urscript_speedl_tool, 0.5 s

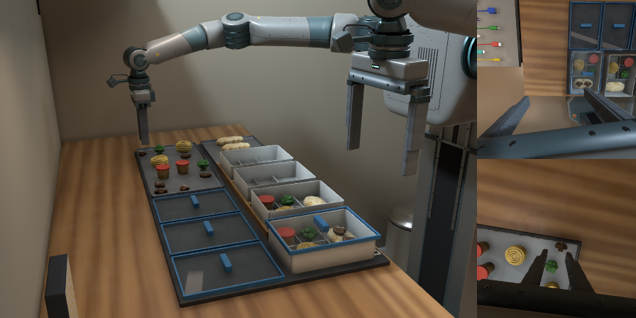R -316 483 1475, 1 100 -1, -31 1 95, 42. L 236 284 761, 0 100 0, -44 0 90, 128. Base. Camera 1399, -1 35 93, 100 2 0

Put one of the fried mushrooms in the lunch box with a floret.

speedl(in_tool([0.002, 0.003, 0.002, 0.00, 0.00, 0.02]), a=5) # right
rq_move(171) # right
speedl(in_tool([0.000, 0.000, 0.000, 0.00, 0.00, 0.00]), a=5) # left
rq_move(0) # left
set_base([0.000, 0.000, 0.000])
